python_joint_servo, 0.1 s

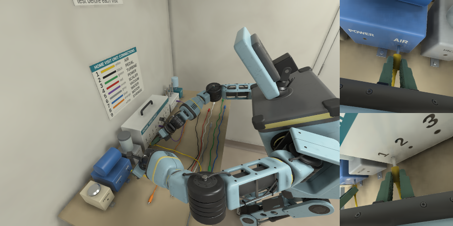R joints 115 1 -106 64 53 -34 -77, 694 110 46, 65 43 -63, 0 -82 -57, 14. L joints 128 46 -120 86 63 -40 -123, 697 324 48, 65 0 -76, -2 -100 -1, 14. Torso joints 399. Base. Camera 290 695 729, 35 -75 -56, -93 -37 -9
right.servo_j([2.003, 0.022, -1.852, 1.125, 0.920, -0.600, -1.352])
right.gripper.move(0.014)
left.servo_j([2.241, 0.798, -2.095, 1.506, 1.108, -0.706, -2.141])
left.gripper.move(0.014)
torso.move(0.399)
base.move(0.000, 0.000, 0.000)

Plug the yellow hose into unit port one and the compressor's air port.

right.servo_j([1.993, -0.007, -1.856, 1.035, 0.987, -0.564, -1.433])
right.gripper.move(0.000)
left.servo_j([2.222, 0.761, -2.086, 1.430, 1.156, -0.689, -2.192])
left.gripper.move(0.000)
